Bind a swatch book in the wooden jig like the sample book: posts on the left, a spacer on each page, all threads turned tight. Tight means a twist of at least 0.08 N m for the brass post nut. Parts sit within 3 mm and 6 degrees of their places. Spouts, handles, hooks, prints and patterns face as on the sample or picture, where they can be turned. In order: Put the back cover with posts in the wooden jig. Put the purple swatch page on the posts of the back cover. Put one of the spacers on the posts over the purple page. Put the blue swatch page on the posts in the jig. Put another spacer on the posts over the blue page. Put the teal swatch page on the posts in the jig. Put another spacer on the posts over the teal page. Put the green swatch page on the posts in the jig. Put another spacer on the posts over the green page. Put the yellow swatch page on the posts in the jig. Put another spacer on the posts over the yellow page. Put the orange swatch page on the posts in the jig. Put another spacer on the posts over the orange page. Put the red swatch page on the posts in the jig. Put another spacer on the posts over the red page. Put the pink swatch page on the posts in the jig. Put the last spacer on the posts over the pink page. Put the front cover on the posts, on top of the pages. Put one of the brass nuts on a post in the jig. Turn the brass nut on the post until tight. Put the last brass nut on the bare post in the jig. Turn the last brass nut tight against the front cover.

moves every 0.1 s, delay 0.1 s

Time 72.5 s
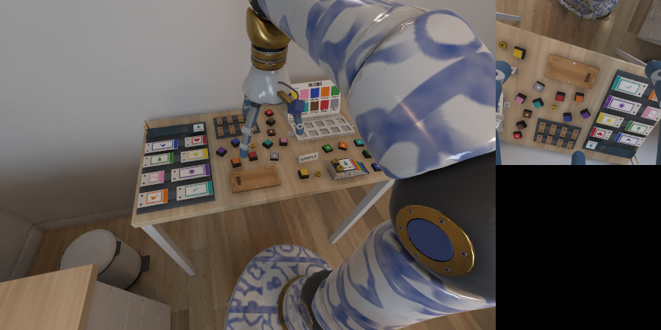C551 R510578343500600500400500502142t500418647i571541647m429541647e539529267

hold
B502503503
B508513511
B516525522
B523535532
B528542538
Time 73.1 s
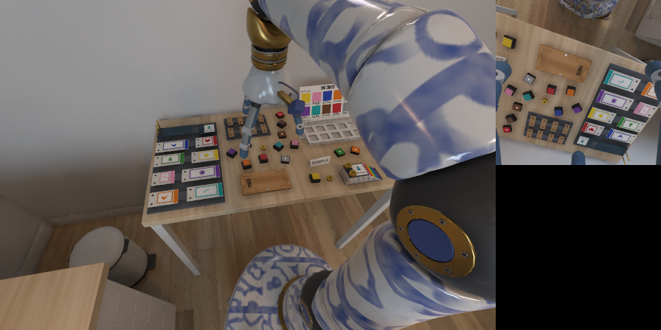C551 R510578343500600500400500502142t500418647i571541647m429541647e539529267

B530547541
B530548542
B529546541
B526539535
B519529526
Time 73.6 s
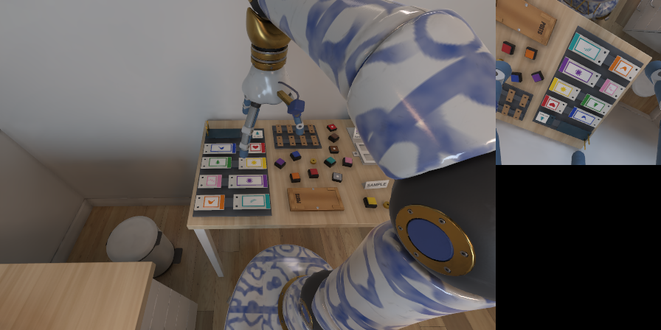C551 R510578342500600500400500502142t500418647i571541647m429541647e542529265

B512518517
B504507507
hold
hold
hold
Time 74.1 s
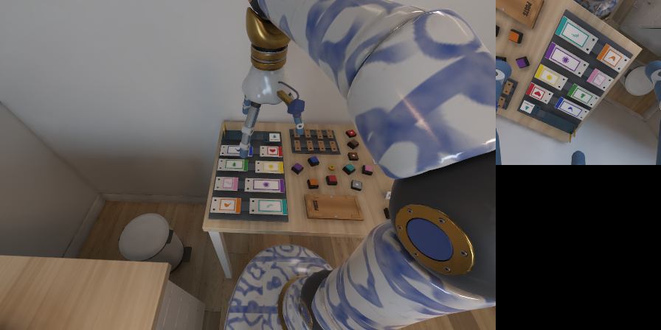C551 R510578343500600500400500502142t500418647i571541647m429541647e539529267

hold
R500498500
R500492500e500493500
R500485500e500484500
R500480500e500479500
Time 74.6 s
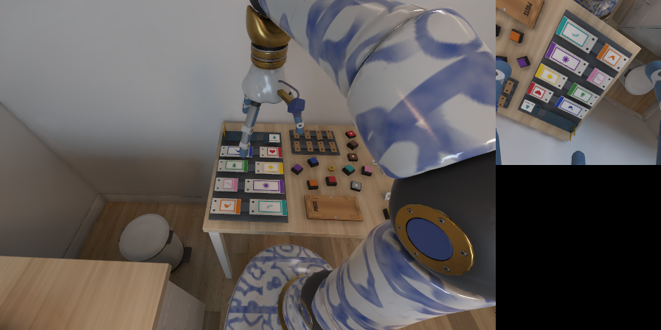C551 R510578343500600500400500502142t500418647i571541647m429541647e539529267

R500475500e500479500
R500474500e500480501
R500477500e500480500
R500481500e500480500
R500481500e500480500
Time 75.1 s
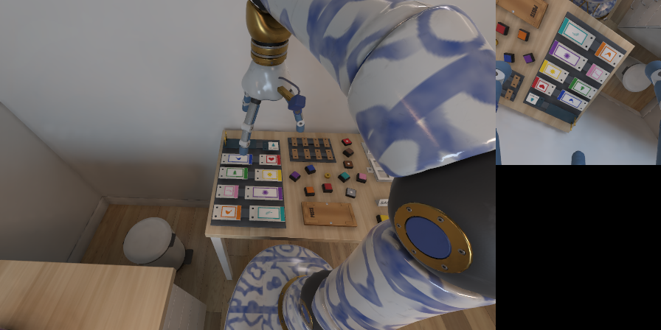C551 R510576342500600500400500502142t500418647i571541647m429541647e539529268

R500480500e500480500
R500481500e500480500
R500481500e500480500
R500481500e500480500
R500482500e500480499
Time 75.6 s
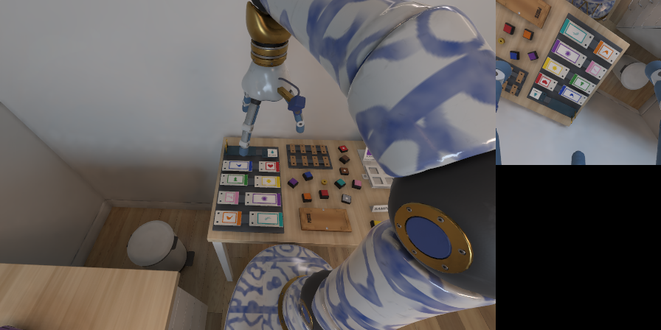C551 R510577343500600500400500502142t500418647i571541647m429541647e539529268

R500487500e500481499
R501494500e500489499
R501498500
hold
hold
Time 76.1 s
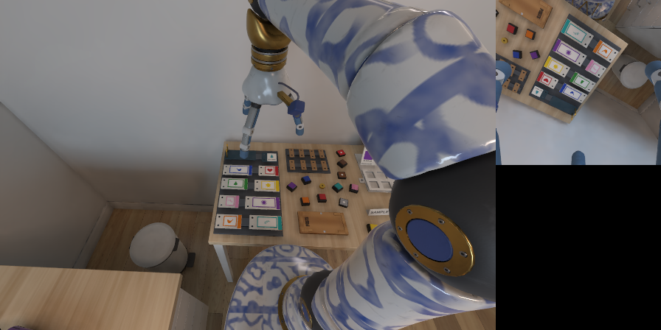C551 R510578343500600500400500502142t500418647i571541647m429541647e539529267

hold
R499505505500503500500t500504500i496498500m504498500
R497512511500507500500t500510500i492495500m508495500
R496521518500511500500t500512500i490494500m510494500
R495527522500515500500t500510500i491495500m509495500
R494530525500516500500t500507500i491495500m509495500
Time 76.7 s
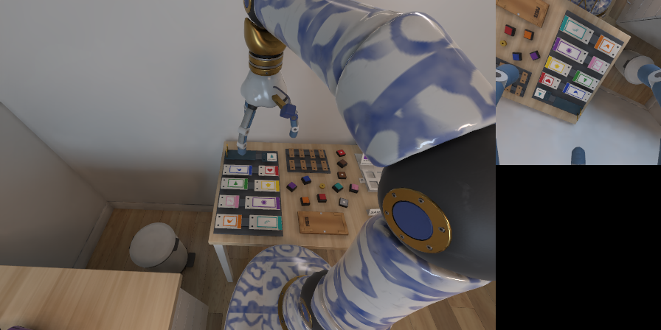C551 R509586348500600500401500515125t500429647i561535647m439535647e537530274

R494531526501517500500t500505500i491495500m509495500
R494531526501517500500t500505500i491495500m509495500
R494531526501517500500t500506500i491495500m509495500
R494531527501517500500t500507500i491495500m509495500
R494531526501516500500t500508500i492495500m508495500
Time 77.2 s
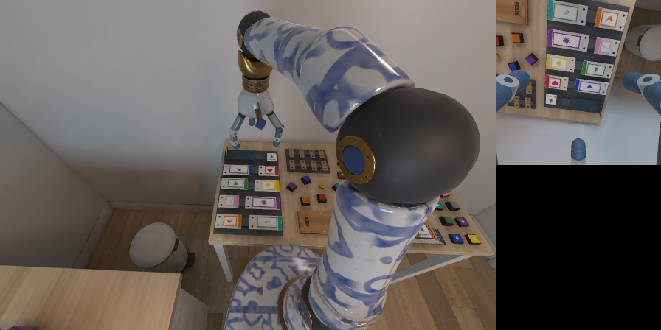C551 R505603363500600499411500546099t500439647i548528647m452528647e533533289

R495531526501516500500t500508500i496498500m504498500
R495531526501517500500t500508500i497498500m503498500
R494531527501517500500t500500499i495497499m505497499
R494531526501517500500t500510499i480488496m520488496
R494530526501517500500t500502500i501500500m499500500
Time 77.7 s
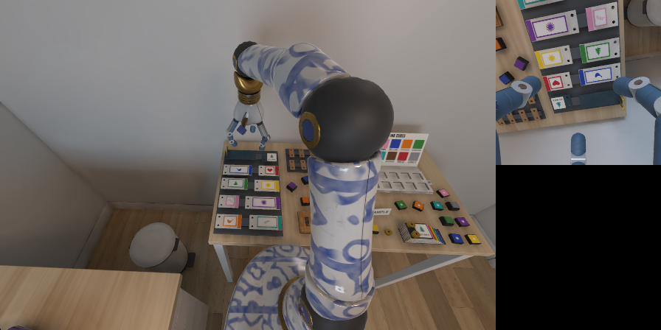C551 R502621378501600499431501572079t500448647i540523646m460523646e528541305

R494531527501517501500t500503500
R494531527501517501500i510506501m490506501e486521525
R494530526501516500500
R493530525501516500500
R494532526501517500500
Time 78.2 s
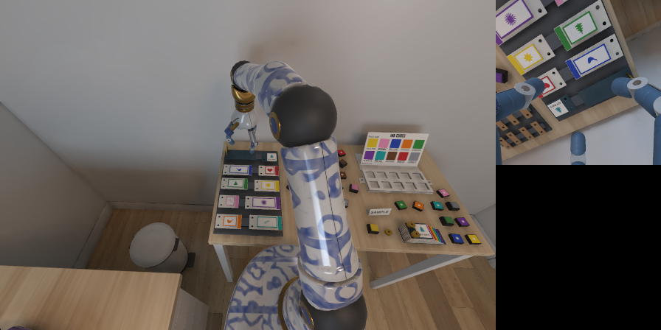C551 R498639392500600499458501591079t500452646i541524647m459524647e521554320

R494531527501517500500
R494531527501517500500
R494531526501516500500
R494531525501516500500
R494531525501514500500
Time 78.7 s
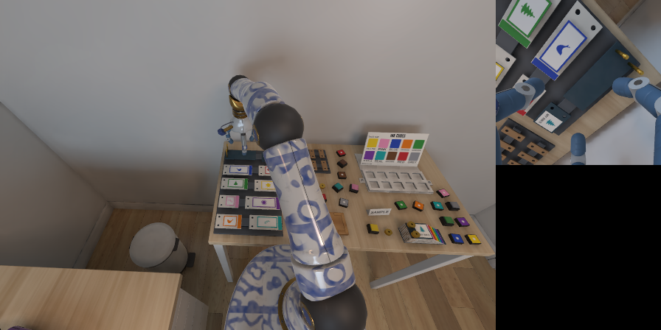C551 R495657407501600499489501599080t500452646i542524646m458524646e516574333

R495530523501511500500
R497524516501507500500
R498517509
R499508504
hold
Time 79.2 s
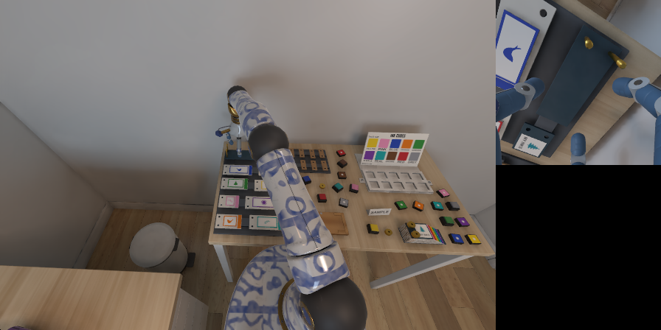C551 R493670415501600499504501600080t500452646i542524646m458524646e515589340

R500500500
hold
R500501500t500497500i502501500m498501500
R501506500500499501500
R502512500
R502515500
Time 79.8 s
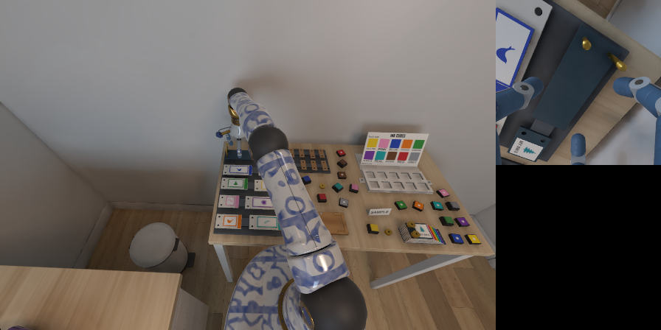C551 R493672416500600499503501600083t500450646i543525646m457525646e515590340

R501515500501500500500
R500511500
R500508500
hold
hold
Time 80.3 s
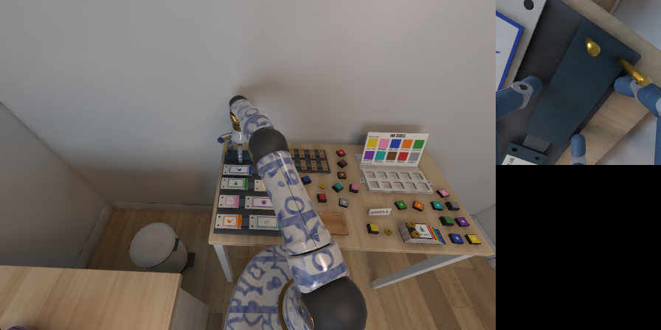C551 R493679416500600500503500600084t500450646i543525646m457525646e515592341

hold
hold
R500501500t500506500i495497500m505497500
R500502500t500511500i490494500m510495500
Rt500508500i493496500m507496500
Rt500502500
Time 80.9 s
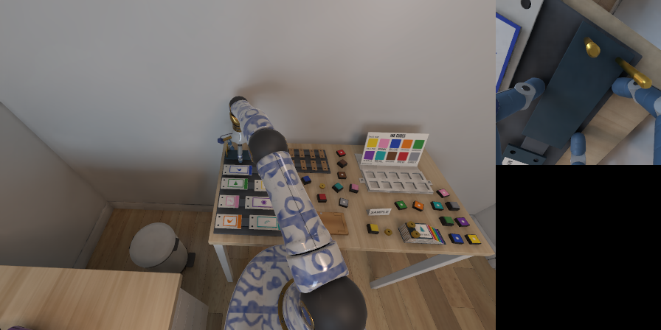C551 R493679416500600500503500600072t500455647i538522647m462522647e515593341

Rt500504499i496496499m504496499
hold
Rt500508499i494495499m506495499
Rm505495499
R500499500i495495499
R500493500t500507499
R501487499
R504481495i497494499m503494499
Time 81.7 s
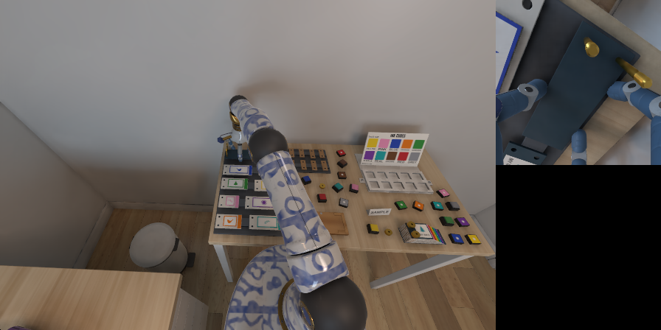C551 R493677416500600500503500600068t500456647i535522646m465521646e515591340

R508478491
R517482483
R526489474
R532494467
R535498463
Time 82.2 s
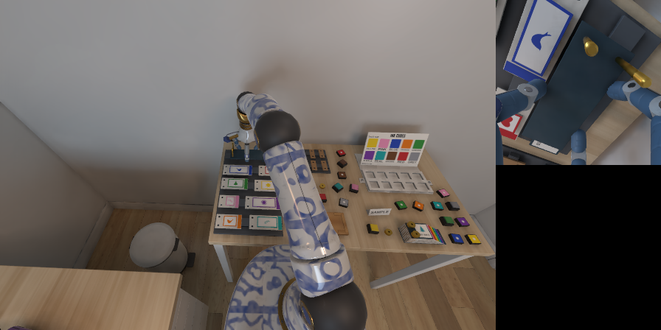C551 R504669405499600501503499600068t500455647i535521646m465521646e520570332

R536500461
R536500461
R536501461i498494499m502494499
R536501461
R536500461498500500500
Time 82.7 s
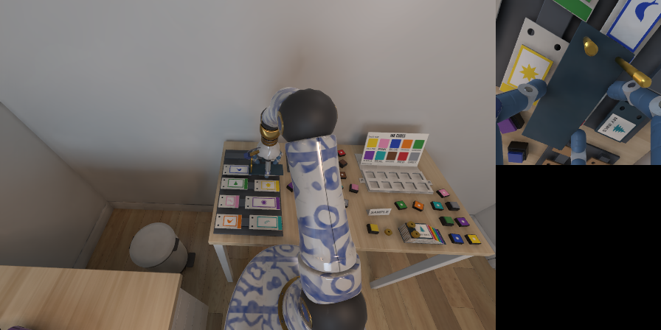C551 R524669383500600501502499600069t500455647i536521646m465521646e529553321

R536500461
R537501461
R536501462
R536500462
R536500461
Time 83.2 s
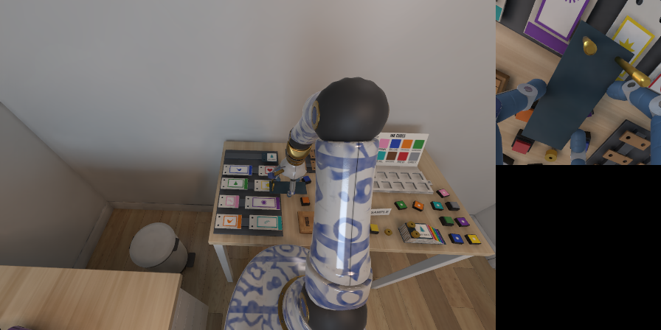C551 R545670362499600500502500600069t500455647i536521646m464520646e540543310

R536500461
R535501462
R535501463
R534502464
R527505470499501500500
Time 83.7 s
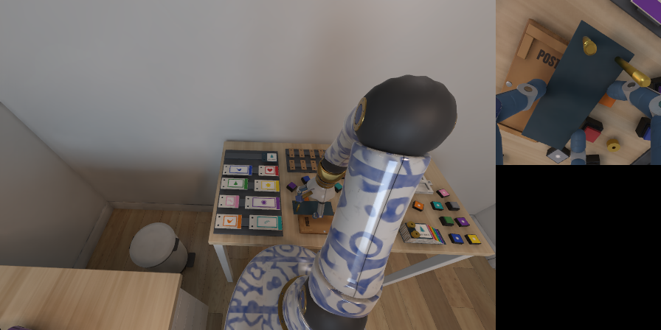C551 R565670341500600501502499600069t500455647i536521646m464520646e550538301

R520508478
R512510487
R505510495499500499500
R501506499
R500502500
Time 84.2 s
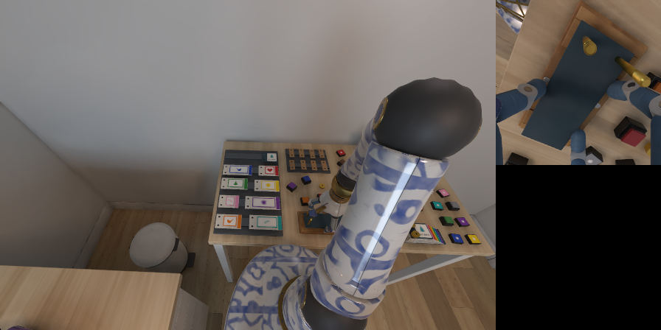C551 R571675334500600499503501600069t500455647i536520646m464520646e554539302

hold
hold
R500502502
R501504504
R501505504500501500500
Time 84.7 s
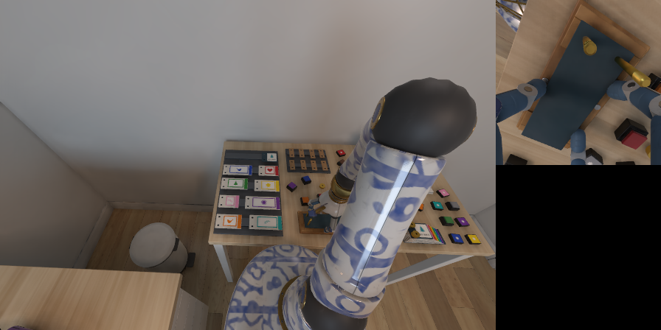C551 R571676335500600499503501600069t500455647i536520646m464520646e554540304

R501504502
hold
R500501500
hold
hold
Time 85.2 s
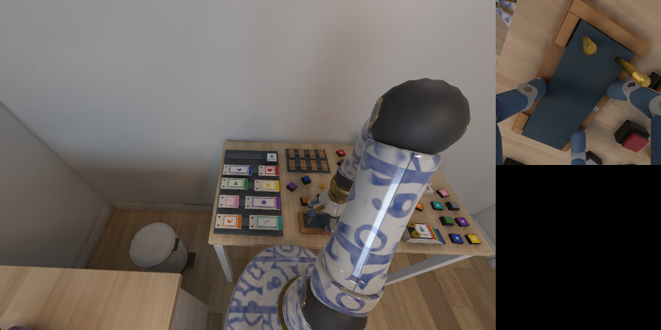C551 R571678336500600499504501600069t500455647i536521646m464521646e555541305

Rt500506499i499496500m501496500
Rt500502500i500499500m500499500
Rt500499500i501500500m499500500
Rt500499500i501501500m499501500
Rt500498500i502501500m498501500
Rt500498500i502501500m498501500
Rt500498500i503502500m497501500
Rt500499500i504502500m496502500
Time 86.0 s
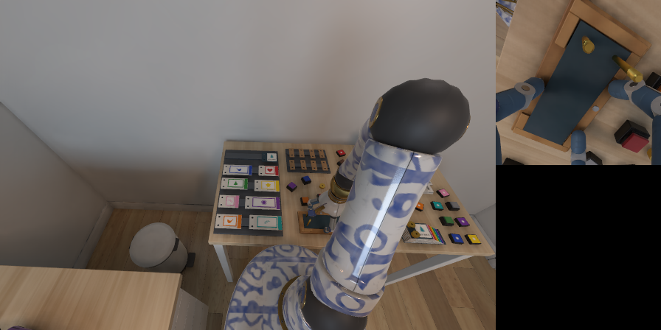C551 R571678336500600499504501600077t500451647i539523646m461522646e555541305

Rt500501500
Rt500501500
Rm497502500
hold
Ri502501501
R500499500i503501501m497502501
R500493500m496502501
R500486500i503501500
R500477500i500500499m499500500
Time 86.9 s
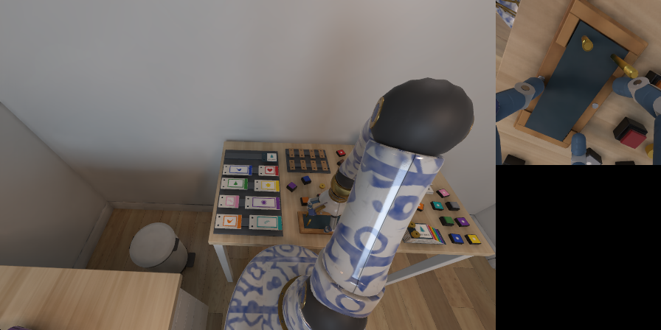C551 R571674336500600499504501600082t500452647i542524647m457525647e553539302

R500470500m501499500
R498472500
R494478502
R484487505
R473494508
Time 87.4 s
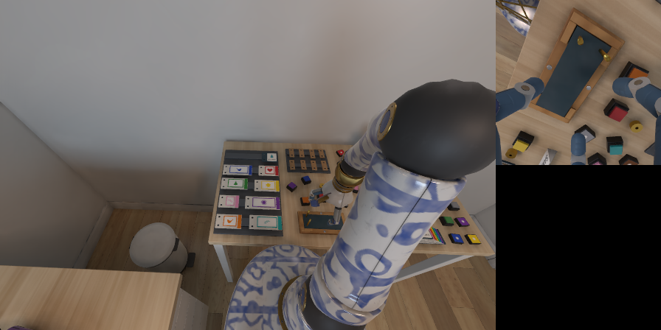C551 R567661337500600500504500600080t500452647i542524646m458524647e548534291

R462499512
R455502514
R450504515
R450503516
R450503516
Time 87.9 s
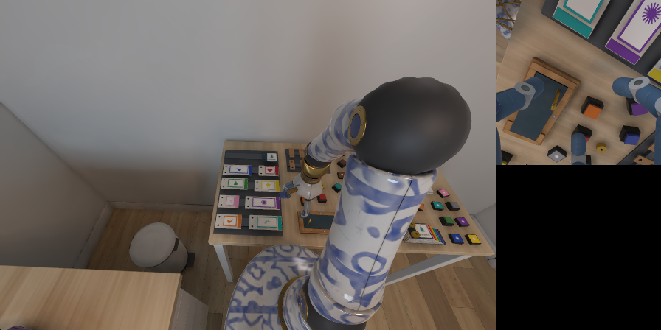C551 R542662344501600499504501600080t500452647i542524646m458524647e540535295

R449504515501500501500
R449504515
R451505515
R458509513
R467513510
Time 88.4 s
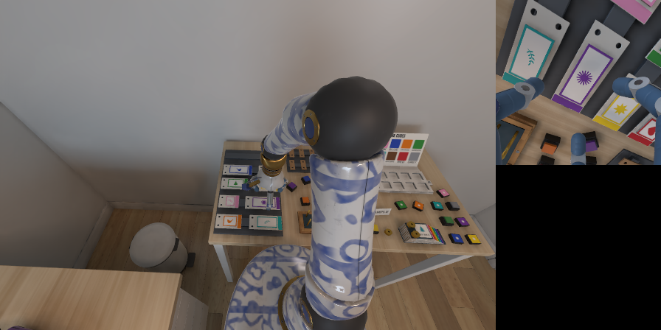C551 R516665352501600499504501600080t500452647i542524646m458524647e529540302

R480514506
R491512504
R498507501
hold
hold
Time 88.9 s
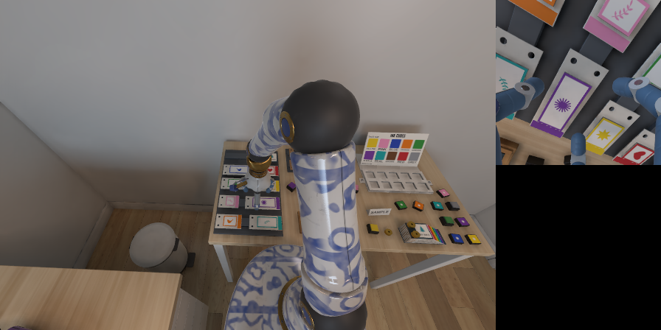C551 R510671354500600500504500600080t500452647i542524646m458524647e525543307

R500499500500499500500
hold
R500501500t500498500i502501501m499501500
R500507502
R500513503
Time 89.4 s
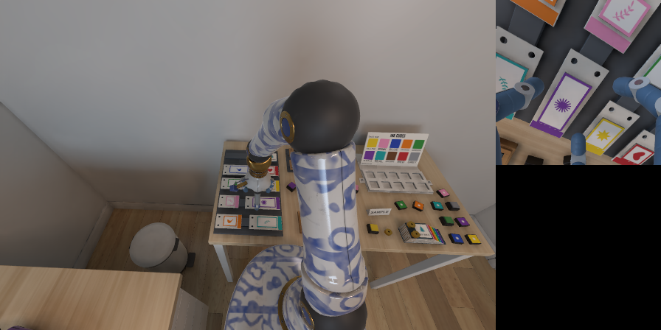C551 R510672354500600500503500600083t500451647i543525647m457525647e525544308

R500516502
R500515501
R500512500
R500508500
hold
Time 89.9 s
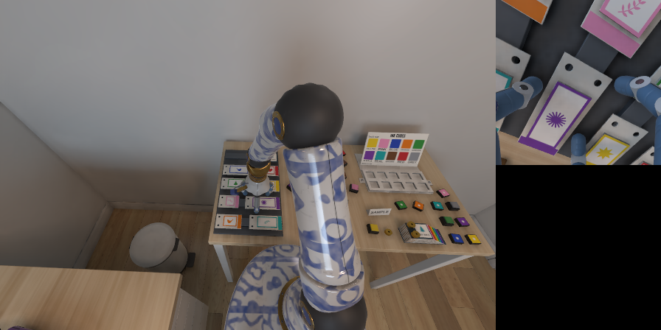C551 R510679355500600499503501600084t500450647i544525647m457525647e523548313

hold
hold
R501500500t500506500i495498500m505497500
Rt500511500i491495500m509494500
R500501500t500511500i490494500m510494500
Rt500502499i496498499m503498499
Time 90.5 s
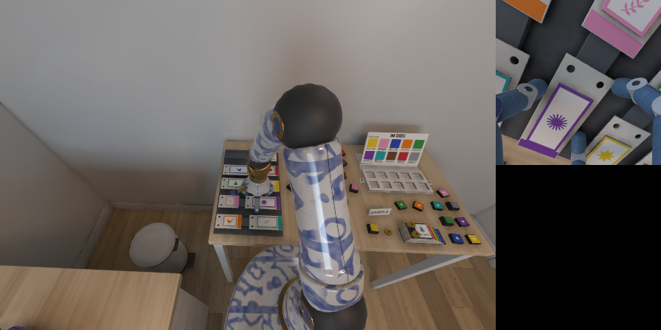C551 R510679355500600500503500600072t500456647i539523647m463522647e524548313

Rt500504498i494495498m505496498
Rm504496498
Rt500509499i495495499m505495499
Rm504495499
hold
Rt500507499i498496499m503494499
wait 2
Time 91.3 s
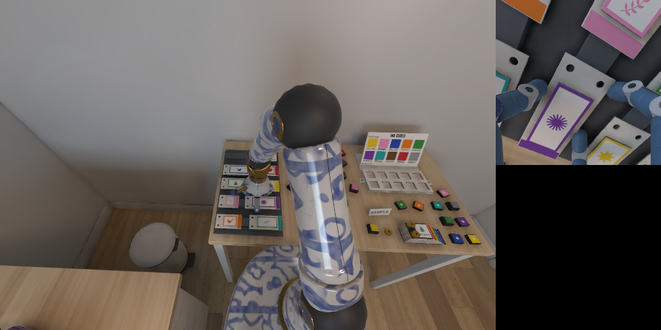C551 R510680355500600500503500600068t500456646i535522646m465522646e524548313

R500494500i499495500m502493499
R501487499
R504480498
R509476497
R520477493
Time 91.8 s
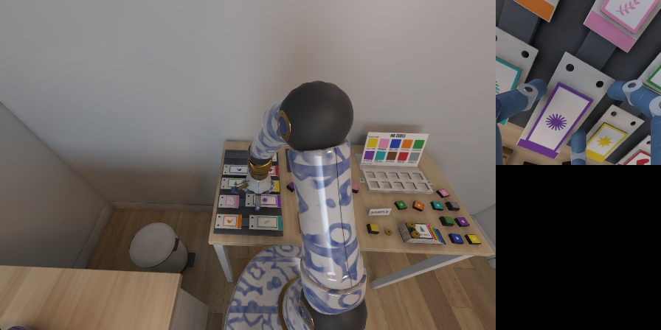C551 R512671354500600500503500600068t500455646i535521646m465521646e526543308

R532480489
R540483486
R543487485500501500500
R545489484
R546489484
